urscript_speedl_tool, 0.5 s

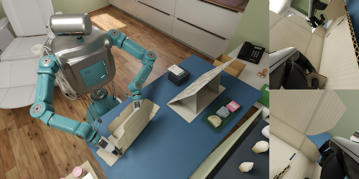R -157 875 284, 27 96 9, 75 -14 -65, 39, tips 15 10 114, 15 84 115, 6 43 75. L -4 874 456, 30 90 -32, 9 31 95, 0, tips 13 -32 109, 20 -46 106, 7 -46 61. Base. Camera 898, -5 77 63, 100 6 0

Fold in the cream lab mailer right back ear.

speedl(in_tool([0.132, -0.037, 0.038, 0.00, 0.00, 0.00]), a=5) # right
rq_move(153) # right
set_thumb([0.000, 0.000, 0.000]) # right
set_index([0.000, 0.000, 0.000]) # right
set_middle([0.000, 0.000, 0.000]) # right
speedl(in_tool([0.000, 0.000, 0.000, 0.00, 0.00, 0.00]), a=5) # left
rq_move(255) # left
set_thumb([0.000, 0.000, 0.000]) # left
set_index([0.000, 0.000, 0.000]) # left
set_middle([0.000, 0.000, 0.000]) # left
set_base([0.000, 0.000, -0.002])
